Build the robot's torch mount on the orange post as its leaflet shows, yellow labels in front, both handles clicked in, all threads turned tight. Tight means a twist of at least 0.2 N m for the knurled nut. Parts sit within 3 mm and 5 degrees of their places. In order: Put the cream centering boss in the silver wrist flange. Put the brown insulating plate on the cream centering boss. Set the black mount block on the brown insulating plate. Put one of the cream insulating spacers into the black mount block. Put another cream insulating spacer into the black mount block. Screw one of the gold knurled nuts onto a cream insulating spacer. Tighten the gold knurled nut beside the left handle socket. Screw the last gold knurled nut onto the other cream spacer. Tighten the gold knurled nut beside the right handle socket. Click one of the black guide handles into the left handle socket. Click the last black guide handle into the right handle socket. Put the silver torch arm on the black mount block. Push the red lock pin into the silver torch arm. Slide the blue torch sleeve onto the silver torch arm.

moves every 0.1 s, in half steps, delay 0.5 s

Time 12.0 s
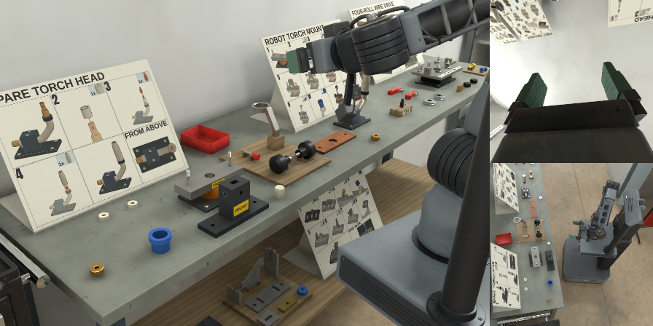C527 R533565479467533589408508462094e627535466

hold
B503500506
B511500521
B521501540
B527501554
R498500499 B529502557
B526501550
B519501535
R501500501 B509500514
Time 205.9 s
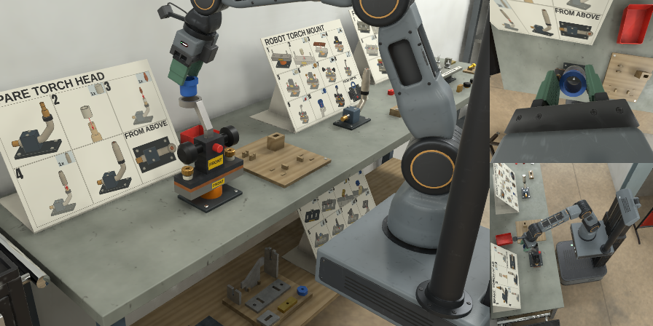C527 R466589524464592517543500590045e561538480

R504504499
R504506499500502500500
R504506499
R501508499
R501510499
R500510500
R500510500
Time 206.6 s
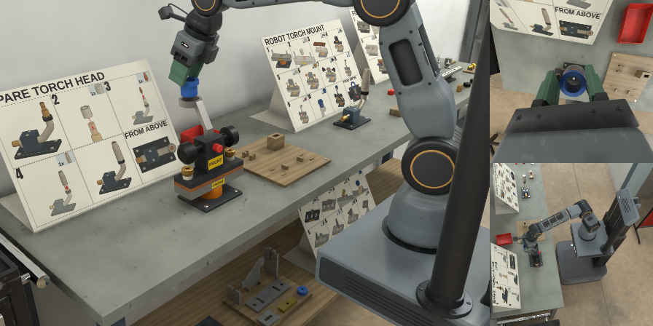C527 R466590524464592517543500590045e561538480

R500510500
R500510500
R500510500
R501510499
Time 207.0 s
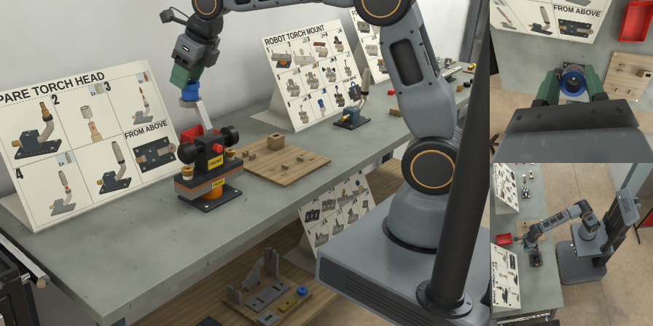C527 R467592523464592517543500590045e561538480

R501510499
R500508500
R501508501
R503508500
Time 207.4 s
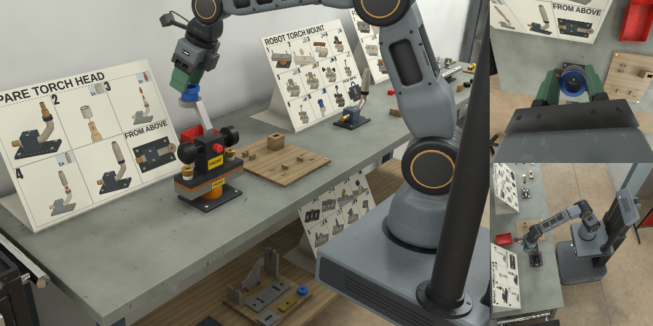C527 R466594523464592517543500590045e561538480

R501506499
R501506499
R501506499
R501506499
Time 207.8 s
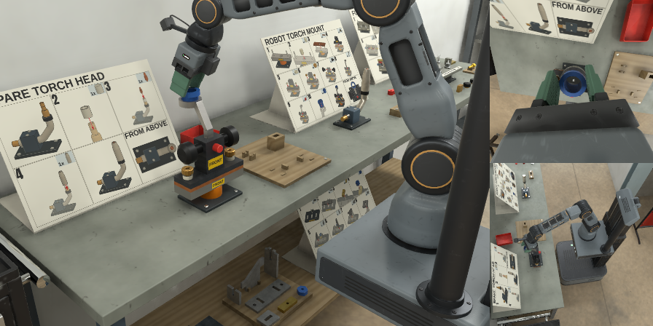C527 R467596523464592517543500590045e561538480

R500506500
R500508500
hold
R501508499
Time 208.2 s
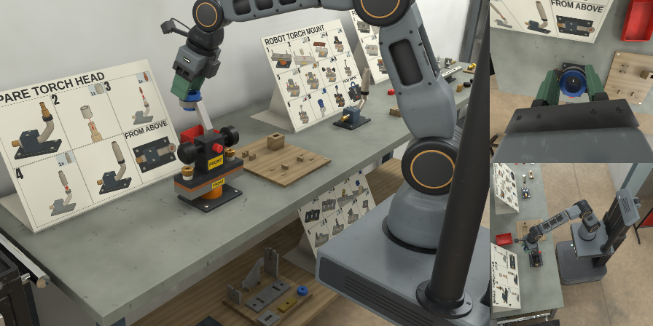C527 R467598523464592517543500590045e561538480

hold
hold
R500506500
R499504499499500499515
R499502499
R499502499
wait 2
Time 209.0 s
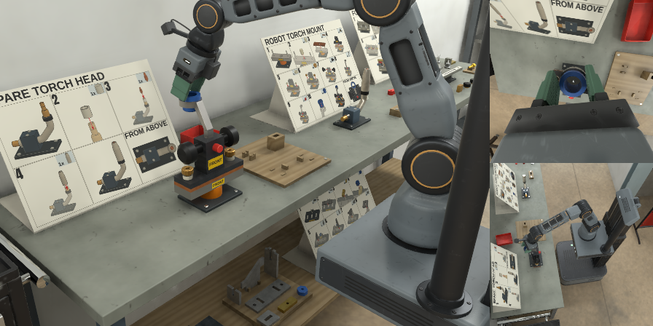C527 R467598523463591517543500590045e561538480

hold
hold
hold
R506480497
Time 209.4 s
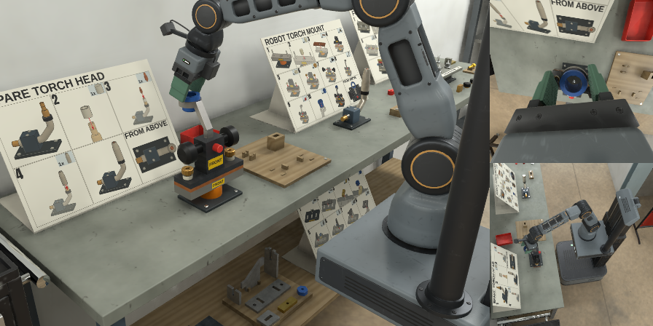C527 R467598523464592517543500590057e560538480

R514456495500500500520
R534436500500504500500
R555434516501508499500
R576450538500514500500
R587468552500520500500
R586480556500522500500
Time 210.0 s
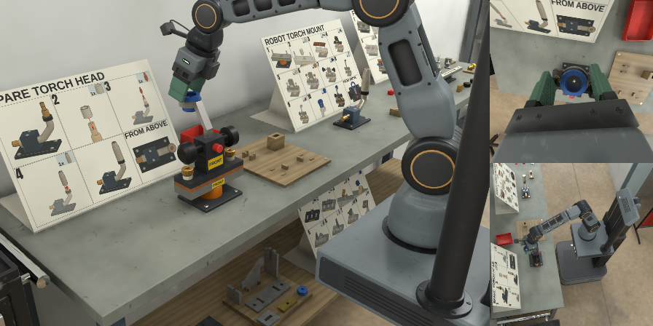C527 R467597523464592517543501590060e561538480

R577486550500520500500
R558490539501514499500
R539492526500510497500
R518498513
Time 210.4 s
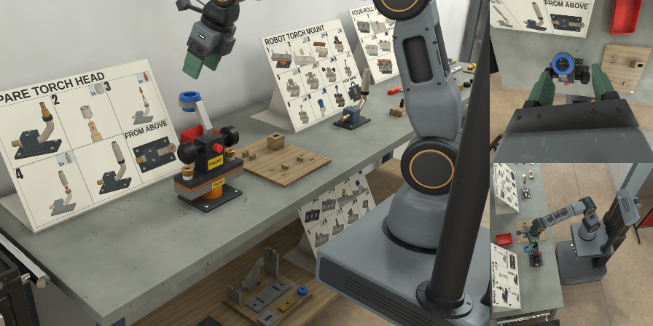C527 R480584528465592520550500587072e573533477

R506500506500502500500
hold
R500500500
hold
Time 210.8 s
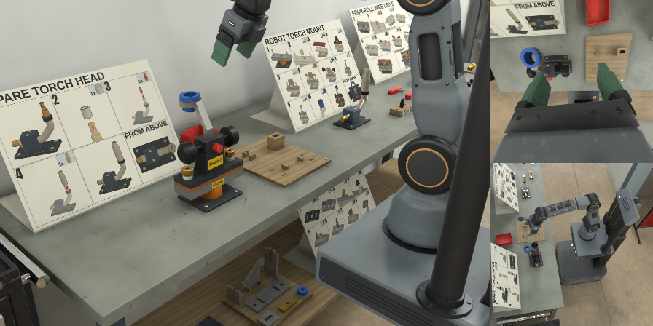C527 R493581537467591524560500580080e578532475

hold
hold
hold
hold
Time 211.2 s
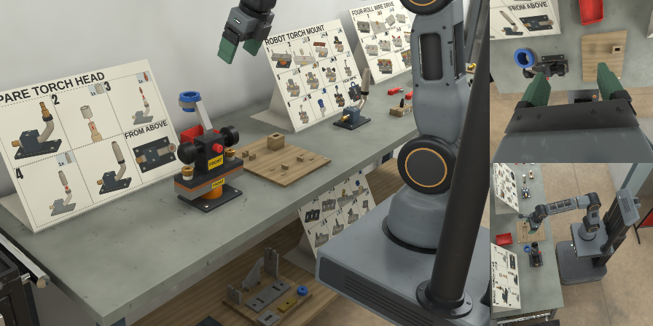C527 R496580539468592525562500579080e579532475

hold
hold
hold
hold
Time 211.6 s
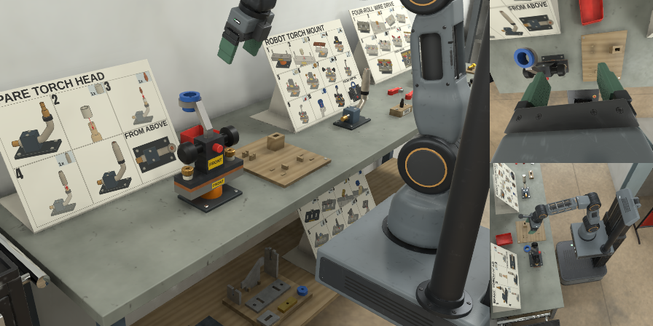C527 R496580539468592525562500579080e579532475

hold
hold
hold
hold
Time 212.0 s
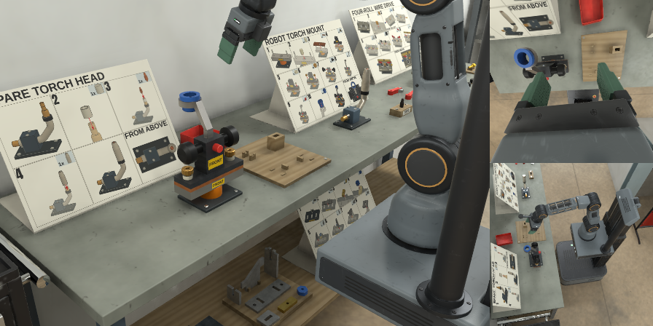C527 R496580539468592525562500579080e579532475

done
